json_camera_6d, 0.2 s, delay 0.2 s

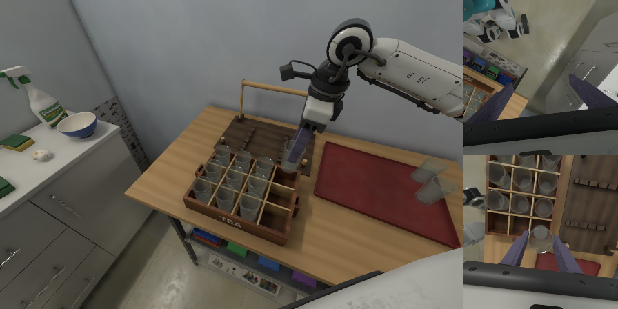R 169 -12 494, -9 67 74, 38 -66 64, 54. L -394 84 197, 0 70 72, -96 21 -21, 128. Base. Head -17 46. Camera 522, 0 -70 -72
{"right": {"position": [0.169, -0.012, 0.494], "rotation": [-0.919, -0.344, 0.192, 0.382, -0.663, 0.644], "gripper": 0.054}, "left": {"position": [-0.394, 0.084, 0.197], "rotation": [0.297, 0.685, -0.666, -0.955, 0.213, -0.206], "gripper": 0.128}, "base": [0.000, 0.000, 0.000], "head": [-0.300, 0.798]}

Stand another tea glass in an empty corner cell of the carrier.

{"right": {"position": [0.169, 0.035, 0.542], "rotation": [-0.919, -0.344, 0.191, 0.382, -0.663, 0.644], "gripper": 0.049}, "left": {"position": [-0.394, 0.084, 0.197], "rotation": [0.297, 0.685, -0.666, -0.955, 0.213, -0.207], "gripper": 0.128}, "base": [0.000, 0.000, 0.000], "head": [-0.297, 0.798]}
